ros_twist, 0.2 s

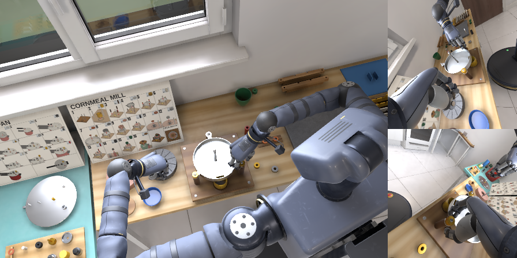R 348 40 120, 1 -1 -100, -6 100 -1, 34, tips 15 22 124, 24 71 125, 6 71 125, -10 40 66, -22 39 59. L 417 340 212, 0 0 -100, -18 98 0, 0, tips 14 -45 118, 24 -47 124, 3 -47 123, -10 -42 56, -22 -42 51. Base. Camera -47 341 1307, 46 -15 -88, -47 -88 -9

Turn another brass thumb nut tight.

right_twist: {linear: {x: 0.003, y: 0.000, z: 0.000}, angular: {x: 0.01, y: 0.01, z: 1.81}}
right_gripper: {position: 0.034}
right_thumb: {thumb_x: 0.000, thumb_y: 0.000, thumb_z: 0.000}
right_index: {index_x: 0.000, index_y: 0.000, index_z: 0.000}
right_middle: {middle_x: 0.000, middle_y: 0.000, middle_z: 0.000}
right_ring: {ring_x: 0.000, ring_y: 0.000, ring_z: 0.000}
right_little: {little_x: 0.000, little_y: 0.000, little_z: 0.000}
left_twist: {linear: {x: 0.000, y: 0.000, z: 0.000}, angular: {x: 0.00, y: 0.00, z: 0.00}}
left_gripper: {position: 0.000}
left_thumb: {thumb_x: -0.009, thumb_y: 0.075, thumb_z: 0.029}
left_index: {index_x: 0.015, index_y: -0.038, index_z: 0.018}
left_middle: {middle_x: 0.003, middle_y: -0.032, middle_z: 0.021}
left_ring: {ring_x: 0.000, ring_y: -0.004, ring_z: -0.006}
left_little: {little_x: 0.000, little_y: 0.000, little_z: 0.000}
cmd_vel: {linear: {x: 0.000, y: 0.000}, angular: {z: 0.00}}
